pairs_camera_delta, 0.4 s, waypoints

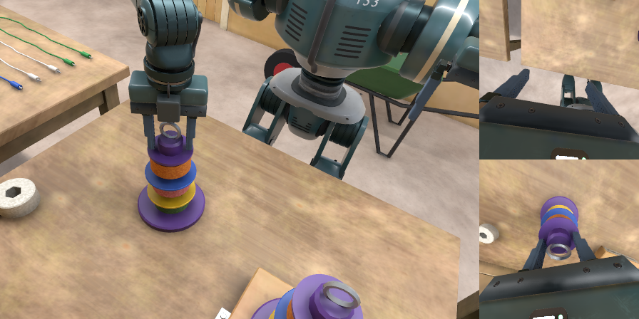R -119 -32 544, -14 70 70, 98 3 18, 53. L 332 -50 486, -14 69 71, -86 -44 27, 110. Base. Camera 567, 14 -69 -71

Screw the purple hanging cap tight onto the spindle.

R: position x=+0 y=+1 z=+0 rotation rx=-5.2 ry=+23.7 rz=+24.1 grip=-50 | L: position x=+0 y=+0 z=+0 | base forward=+0 left=+0 turn_left=+0.0
